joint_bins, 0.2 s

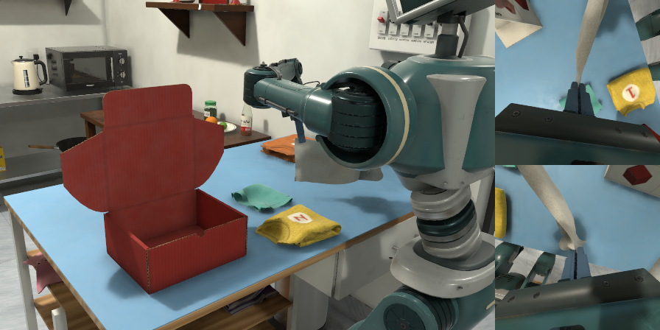R joints 81 76 -77 133 -90 91 -152, 333 -276 188, 4 4 -100, 49 -87 -1, 2. L joints 91 -6 -90 54 104 -86 -71, 492 -106 189, -16 -18 -97, -76 64 1, 2. Torso joints 408. Base. Camera -428 869 570, 72 -60 -33, -63 -78 3

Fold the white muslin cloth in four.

128 119 127 134 128 135 137 1 129 114 127 106 125 119 100 0 128 128 128 128
